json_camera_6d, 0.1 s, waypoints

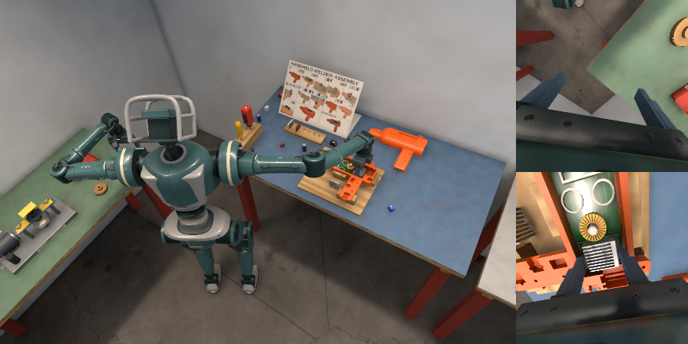R 479 -15 1695, 12 59 80, 55 -71 44, 53. L -658 -114 1837, 12 58 80, -99 1 14, 110. Base. Camera 1471, -12 -59 -80
{"right": {"position": [0.479, -0.015, 1.695], "rotation": [-0.825, -0.383, 0.415, 0.551, -0.708, 0.441], "gripper": 0.053}, "left": {"position": [-0.658, -0.114, 1.837], "rotation": [-0.073, 0.812, -0.579, -0.990, 0.013, 0.143], "gripper": 0.110}, "base": [0.000, 0.000, 0.000]}

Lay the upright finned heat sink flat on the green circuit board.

{"right": {"position": [0.479, -0.013, 1.698], "rotation": [-0.820, -0.388, 0.420, 0.558, -0.706, 0.437], "gripper": 0.053}, "left": {"position": [-0.658, -0.114, 1.837], "rotation": [-0.066, 0.806, -0.589, -0.990, 0.020, 0.138], "gripper": 0.110}, "base": [0.000, 0.000, 0.000]}
